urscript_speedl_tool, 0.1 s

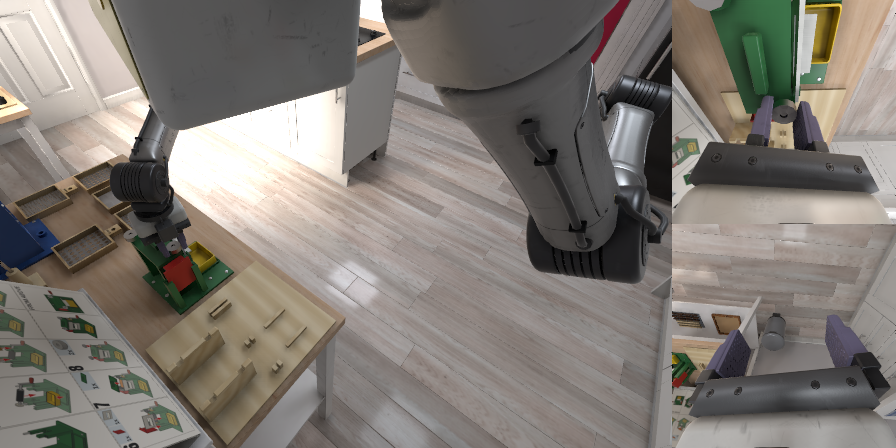R 476 407 518, -2 100 7, 91 4 -41, 94. L -344 562 472, 0 100 0, 78 0 63, 28. Base. Camera 721, 2 72 69, 100 -3 0

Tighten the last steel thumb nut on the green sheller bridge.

speedl(in_tool([0.000, 0.000, 0.000, 0.00, 0.00, 0.00]), a=5) # right
rq_move(0) # right
speedl(in_tool([0.000, 0.000, 0.000, 0.00, 0.00, 0.00]), a=5) # left
rq_move(139) # left
set_base([0.000, 0.000, 0.00])
